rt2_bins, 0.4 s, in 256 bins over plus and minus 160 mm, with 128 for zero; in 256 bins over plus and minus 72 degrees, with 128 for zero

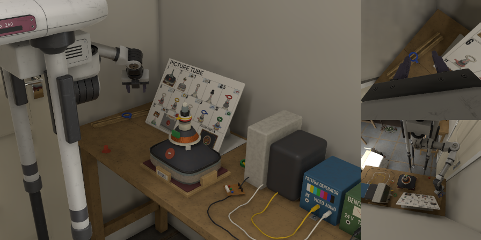R 702 357 910, 36 46 -81, 79 -61 0, 55. Base. Camera -332 -1087 1635, 60 67 -44, 75 -67 0

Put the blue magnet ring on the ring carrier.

0 117 166 76 127 129 130 127 128 128 128
